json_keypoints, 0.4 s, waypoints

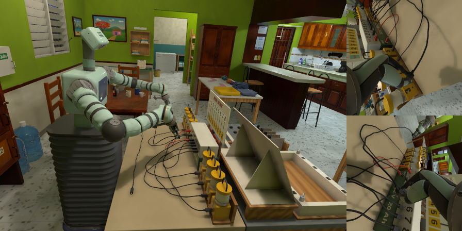R 528 -184 161, 40 -12 -91, 28 96 0, 3, tips 13 28 104, 13 49 105, 5 38 53. L 528 278 125, 36 38 -85, -28 91 29, 2, tips 14 -28 104, 14 -49 105, 6 -37 53. Base. Camera 390 -1160 676, 10 92 -37, 99 -8 6
{"right": {"points": [479.8, -169.7, 270.0, 525.0, -194.8, 161.1, 531.3, -173.1, 161.1], "thumb": [13.0, 28.3, 104.0], "index": [13.2, 49.2, 105.1], "middle": [5.3, 37.7, 53.1]}, "left": {"points": [484.4, 232.1, 226.9, 524.8, 288.4, 128.3, 531.0, 268.0, 121.8], "thumb": [13.7, -28.0, 104.5], "index": [14.3, -48.5, 105.5], "middle": [5.8, -37.4, 53.0]}, "base": [0.0, 0.0, 0.000]}

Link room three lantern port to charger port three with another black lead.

{"right": {"points": [534.7, -111.4, 247.8, 584.9, -123.1, 139.0, 585.5, -103.0, 138.9], "thumb": [13.9, 37.6, 101.2], "index": [14.4, 40.9, 101.8], "middle": [5.3, 37.2, 53.7]}, "left": {"points": [534.8, 263.2, 171.1, 584.1, 311.0, 72.2, 584.7, 292.1, 65.4], "thumb": [14.9, -38.9, 101.3], "index": [15.5, -38.7, 102.1], "middle": [5.8, -37.4, 52.9]}, "base": [-0.1, 0.0, 0.000]}
